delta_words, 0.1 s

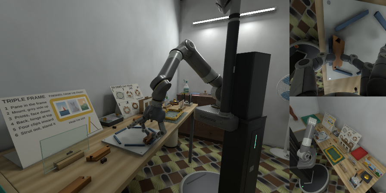R 31 324 690, -17 98 9, -85 -19 50, 12, tips 0 -18 157, 30 124 158, 0 17 160, -30 124 158. Base. Camera 361, 0 16 99, 100 0 0

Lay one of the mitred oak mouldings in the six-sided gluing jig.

R down 3 away 1 tipaway 0 open 5t500495504i500501500m500500500r500501500
